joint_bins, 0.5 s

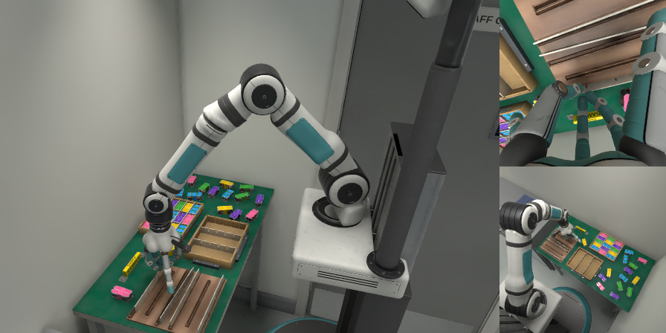R joints -17 37 108 -1 35 2, 548 152 65, 1 0 -100, 96 27 1, 9, tips 0 -12 146, 113 -37 129, 8 10 147, -8 10 147, -112 -36 129. Torso joints 684. Base. Camera 144 918 917, 17 -84 -51, -97 -22 4

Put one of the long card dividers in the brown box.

119 147 103 130 135 196 13 128 128 128 128 128 128 128 128 128 128 128 128 128 128 128 128 128 128 128
